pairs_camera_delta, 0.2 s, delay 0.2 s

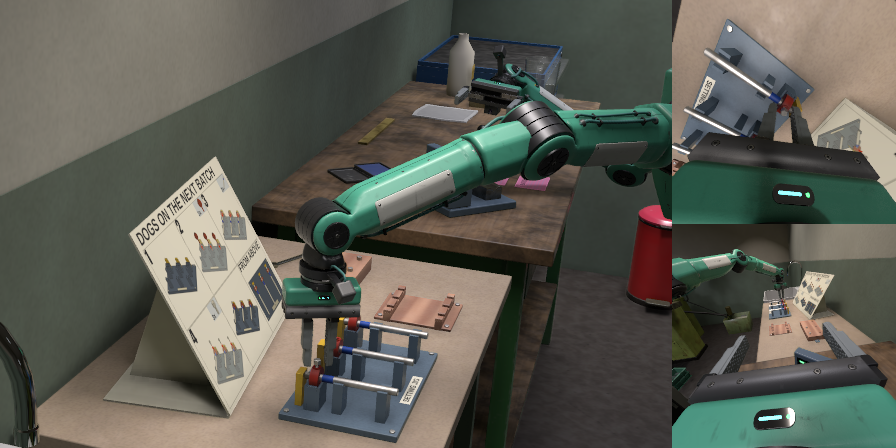R 333 -269 2408, -40 35 -85, -91 -25 33, 110. L -27 200 1610, -6 94 33, -98 1 -18, 21. Base. Camera 812, 6 -94 -33

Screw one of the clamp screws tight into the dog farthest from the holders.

R: position x=+0 y=+0 z=+0 rotation rx=+0.0 ry=+0.0 rz=+0.1 | L: position x=+0 y=+0 z=+1 rotation rx=+0.0 ry=+0.6 rz=+0.1 grip=-14 | base forward=+0 left=+0 turn_left=+0.0
